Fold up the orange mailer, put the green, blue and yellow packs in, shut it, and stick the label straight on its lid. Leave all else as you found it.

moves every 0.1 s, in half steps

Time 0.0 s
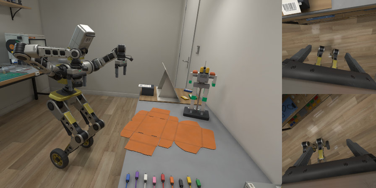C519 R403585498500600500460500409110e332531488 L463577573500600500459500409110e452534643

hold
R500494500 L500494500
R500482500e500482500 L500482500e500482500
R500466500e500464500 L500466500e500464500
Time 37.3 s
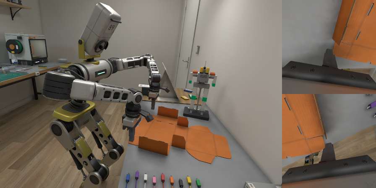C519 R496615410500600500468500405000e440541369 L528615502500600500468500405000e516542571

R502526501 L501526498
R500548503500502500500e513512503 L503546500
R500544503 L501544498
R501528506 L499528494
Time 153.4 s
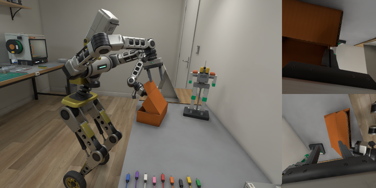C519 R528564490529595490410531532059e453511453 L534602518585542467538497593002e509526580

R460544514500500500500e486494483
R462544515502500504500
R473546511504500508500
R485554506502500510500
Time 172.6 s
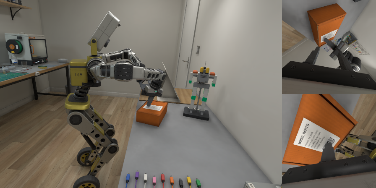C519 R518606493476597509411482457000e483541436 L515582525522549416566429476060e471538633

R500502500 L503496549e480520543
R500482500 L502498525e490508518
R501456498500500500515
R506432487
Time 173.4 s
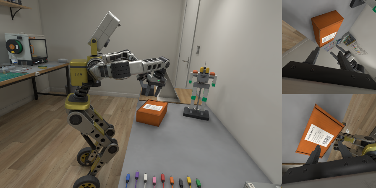C519 R522584485476597509411482457060e479537434 L515581532522549416566429476060e468541639

R515452466
R508474484
R502494494
hold
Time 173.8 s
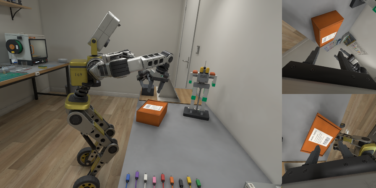C519 R524578480476597509411482457060e478535434 L515582532522549416566429476060e468541639

hold
hold
hold
hold
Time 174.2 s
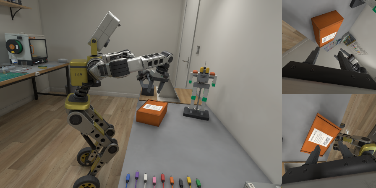C519 R524578480476597509411482457060e478536434 L515582532522549416566429476060e468541639

hold
hold
hold
hold
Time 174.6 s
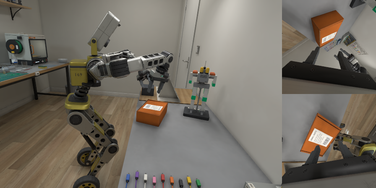C519 R524578480476597509411482457060e478536434 L515582532522549416566429476060e468540639

done
